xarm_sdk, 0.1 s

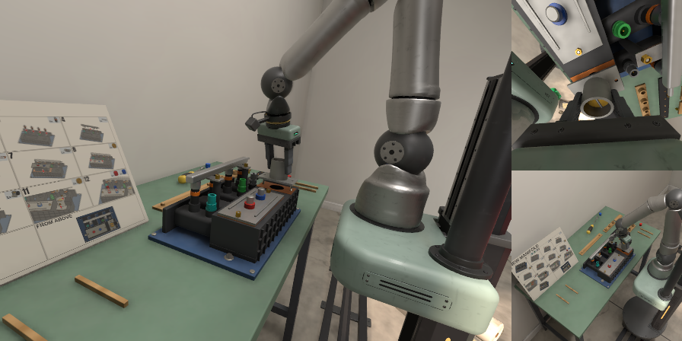R 325 -8 148, -9 -25 -96, 94 -34 0, 51. Base. Camera 135 655 311, 35 -90 -26, -91 -39 12
arm.set_servo_cartesian([325.4, -7.6, 147.9, -179.9, 15.3, 69.9])
arm.set_gripper_position(394)
base.move(0.0, 0.0, 0.0)

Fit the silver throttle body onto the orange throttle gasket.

arm.set_servo_cartesian([326.8, -7.8, 140.9, -180.0, 15.6, 69.9])
arm.set_gripper_position(316)
base.move(0.0, -0.1, 0.0)
